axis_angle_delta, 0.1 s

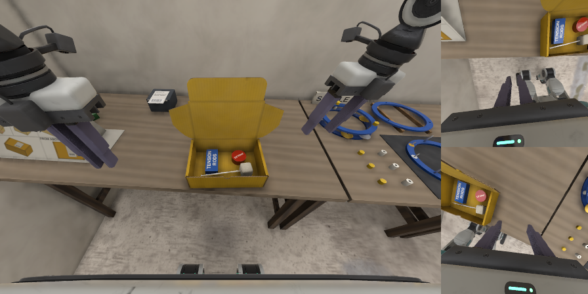R 460 -278 975, 5 13 -99, 22 -97 -11, 71. L 335 252 993, -2 -3 -100, 6 -100 3, 17. Base. Head 0 49. Camera 148 0 1253, 66 0 -75, 0 -100 0

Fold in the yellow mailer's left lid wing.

right position: 0.3 0.0 0.6; rotation: 0.43 0.28 -0.86 9.1
left position: 1.6 -0.5 -0.6; rotation: -0.44 0.28 0.86 9.2; gripper: 5.7
base: 0.0 0.0 0.0
